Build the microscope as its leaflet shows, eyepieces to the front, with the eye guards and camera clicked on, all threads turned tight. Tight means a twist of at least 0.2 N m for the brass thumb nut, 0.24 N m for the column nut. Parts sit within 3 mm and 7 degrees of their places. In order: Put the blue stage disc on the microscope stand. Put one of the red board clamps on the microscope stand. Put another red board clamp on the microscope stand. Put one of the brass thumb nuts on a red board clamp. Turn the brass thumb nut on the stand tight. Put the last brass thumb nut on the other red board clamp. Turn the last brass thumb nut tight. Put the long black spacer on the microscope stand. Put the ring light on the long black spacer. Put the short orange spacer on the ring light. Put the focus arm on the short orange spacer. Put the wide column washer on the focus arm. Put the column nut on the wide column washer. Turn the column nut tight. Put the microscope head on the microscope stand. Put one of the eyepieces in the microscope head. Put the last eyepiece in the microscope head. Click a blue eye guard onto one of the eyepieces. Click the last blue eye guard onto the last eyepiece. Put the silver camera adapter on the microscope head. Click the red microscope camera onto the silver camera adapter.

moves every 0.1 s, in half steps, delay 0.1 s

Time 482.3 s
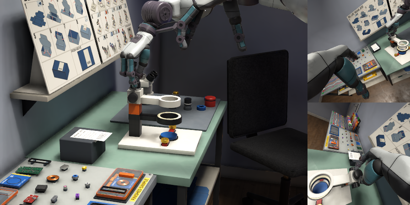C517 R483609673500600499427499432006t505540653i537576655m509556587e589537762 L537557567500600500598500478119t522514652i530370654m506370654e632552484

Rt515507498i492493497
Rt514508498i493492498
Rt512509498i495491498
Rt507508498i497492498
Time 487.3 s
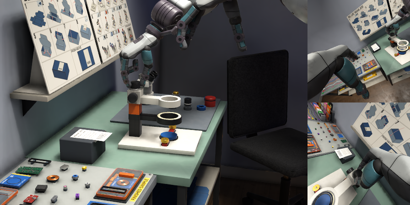C517 R483609673500600499403499474013t520534653i523581654m509556579e590521755 L538557567500600500598500478119t522514652i530370654m506370654e632552484

R498498503501514498500
R499498504500514500500
R499498504502514501500t509537486i506466486
R499498504502514501500
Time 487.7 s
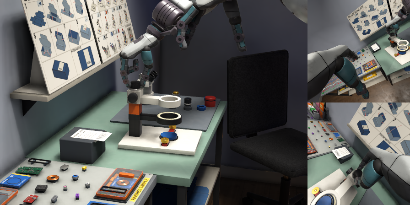C517 R483609673500600499402500482013t519534653i523581654m509556579e589519753 L537557567500600500598500478119t522514652i530370654m506370654e632552484

R498498503500514500500
R499498502500516500500
R500498500501524498500e495482476
R500498500501532498500t509536486i500465485
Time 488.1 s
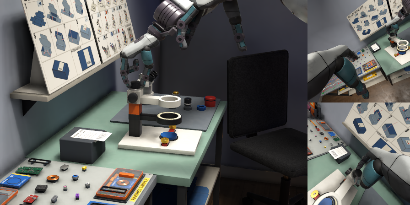C517 R483609674499600499400499492013t521535653i529580655m509556579e589518752 L538557567500600500598500478119t522514652i530370654m506370654e632552484

R499498502501536498500
R499498502503536500500t513537486
R499498502503536500500
R499498502502534501500t515537486e489502475
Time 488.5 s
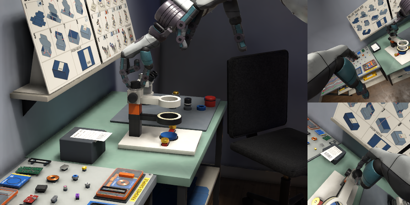C517 R483609673500600499401500514012t517534652i529580655m509556579e587515746 L538557567500600500598500478119t522514652i530370654m506370654e632551484

R499498502500526500500
R499498502500518500500t516537485e494514495
R498498503501514498500
R498498503501514498500t517537485e494514495
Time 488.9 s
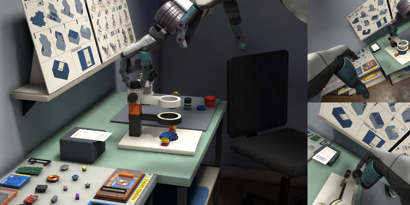C517 R483609673499600499405500531013t518534652i529579655m509556579e586516743 L538557567500600500598500478119t522514652i530370654m506370654e632552484

R499498502500514500500
R500500500500496500500e502496501
Rt516538485
hold
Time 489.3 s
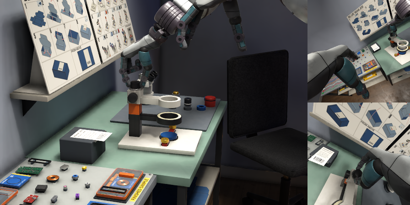C517 R483609673500600499407500536013t520534653i529579655m509556579e585517743 L537557567500600500598500478119t522514652i530370654m506370654e632552484

hold
Rt516538485
Rt510522494i499478492
Rt501502500i500498500
R500496500t500499500i500501500
R500496500
